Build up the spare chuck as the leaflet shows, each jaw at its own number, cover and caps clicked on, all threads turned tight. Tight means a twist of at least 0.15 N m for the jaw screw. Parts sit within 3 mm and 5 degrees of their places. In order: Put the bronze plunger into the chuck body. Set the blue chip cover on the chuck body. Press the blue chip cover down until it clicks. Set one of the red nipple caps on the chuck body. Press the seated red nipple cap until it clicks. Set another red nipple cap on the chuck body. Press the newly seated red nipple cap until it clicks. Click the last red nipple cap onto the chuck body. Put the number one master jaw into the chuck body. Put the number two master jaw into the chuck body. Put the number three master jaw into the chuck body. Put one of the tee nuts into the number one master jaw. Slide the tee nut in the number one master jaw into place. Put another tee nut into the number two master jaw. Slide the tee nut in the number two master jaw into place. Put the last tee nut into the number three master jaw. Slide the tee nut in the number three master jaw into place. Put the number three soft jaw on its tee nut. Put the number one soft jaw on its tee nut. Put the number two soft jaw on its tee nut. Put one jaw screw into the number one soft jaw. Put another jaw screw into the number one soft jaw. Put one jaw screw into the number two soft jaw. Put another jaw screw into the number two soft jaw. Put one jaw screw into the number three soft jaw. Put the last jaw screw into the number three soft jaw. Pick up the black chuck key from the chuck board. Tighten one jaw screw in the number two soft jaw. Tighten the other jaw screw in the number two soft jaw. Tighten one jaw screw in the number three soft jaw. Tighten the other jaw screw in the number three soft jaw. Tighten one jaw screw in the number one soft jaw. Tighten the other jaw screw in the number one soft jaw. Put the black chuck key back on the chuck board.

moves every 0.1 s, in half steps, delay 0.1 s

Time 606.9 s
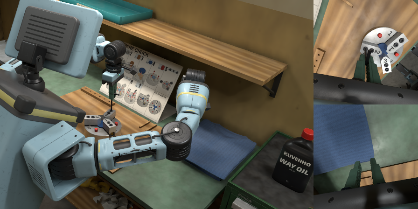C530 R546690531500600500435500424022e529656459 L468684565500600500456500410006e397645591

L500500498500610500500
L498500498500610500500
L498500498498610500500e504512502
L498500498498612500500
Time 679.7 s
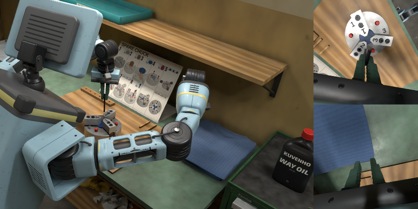C530 R546691531500600500435500424022e529656459 L460681557500600500401500489006e392639591

L484498492500386500500e482472496
L484498492500384500500e484472494
L484500492500386500500e484470492
L484500494498386502500e480468492
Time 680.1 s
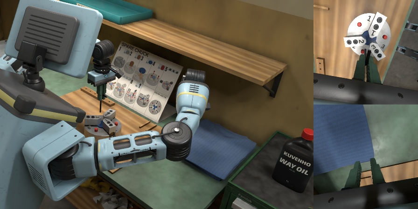C530 R546691531500600500435500424022e529656459 L457681556500600500443500418006e389633590

L484500494500388502500e482468490
L482500494500386500500e480466488
L482500492500386500500e478466488
L480498494500386500500e478464484
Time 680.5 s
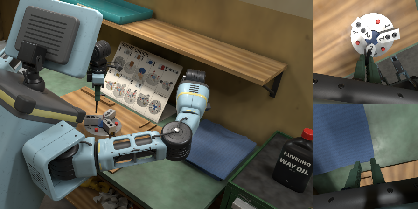C530 R547691531500600500435500424022e529656459 L453681554500600500525500403006e385626588

L480500494500386500500e478464482
L480500492500386500500e476460478
L480500492500386500500e478460476
L484500496500386500500e481462472
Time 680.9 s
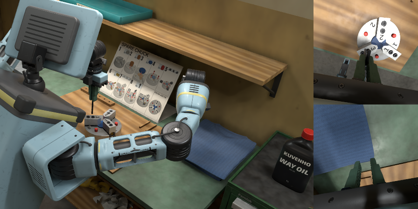C530 R546690531500600500435500424022e529656459 L449681553500600500590500455006e380617584

L492500500500388500500
L496502500500408502500e496488490
L498502500500430500500e502512512
L500502500500462500500
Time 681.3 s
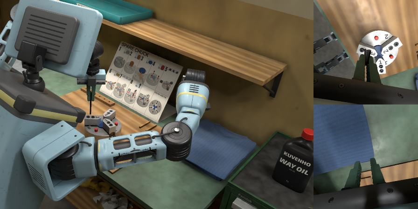C530 R546690531500600500435500424022e529656459 L447681552500600500596500529006e377611580

L500500500500486500500
hold
L500500500
L500500500e502506506
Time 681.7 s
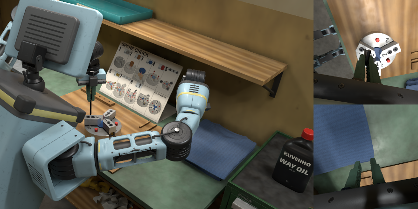C530 R546690531500600500435500424022e529656459 L447682552500600500592500540006e377613581

L508502494504500502500e516512504
L518504486506502502500e532516499
L516502486504502502500e528516501
L510500492e516514506
